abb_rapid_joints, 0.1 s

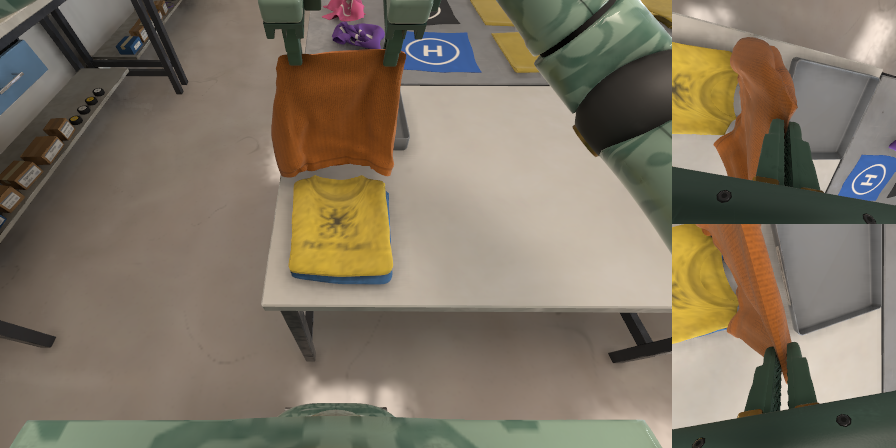R joints 93 11 -55 72 109 -138 11, 626 -85 286, 31 0 -95, 95 0 31, 8. L joints 115 13 -93 68 122 -104 -1, 626 63 286, 30 0 -95, 95 1 30, 3. Torso joints 288. Base. Head 0 56. Camera 157 0 511, 56 0 -83, 0 -100 0
T_ROB_R: MoveAbsJ [93.4,10.8,-55.2,71.9,109.1,-138.0,10.8], vmax, fine, tool0;
T_ROB_R: g_MoveTo 7.7;
T_ROB_L: MoveAbsJ [114.6,13.0,-92.5,68.4,121.7,-104.1,-1.3], vmax, fine, tool0;
T_ROB_L: g_MoveTo 3.1;
Set_torso [288.3];
Set_base [0.0,0.0,0.0];
Set_head [-0.1,56.0];

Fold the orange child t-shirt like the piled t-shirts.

T_ROB_R: MoveAbsJ [91.9,10.1,-54.1,70.1,105.1,-136.0,7.3], vmax, fine, tool0;
T_ROB_R: g_MoveTo 8.0;
T_ROB_L: MoveAbsJ [112.9,11.7,-92.4,65.9,119.7,-102.8,-3.0], vmax, fine, tool0;
T_ROB_L: g_MoveTo 1.6;
Set_head [-0.1,56.1];
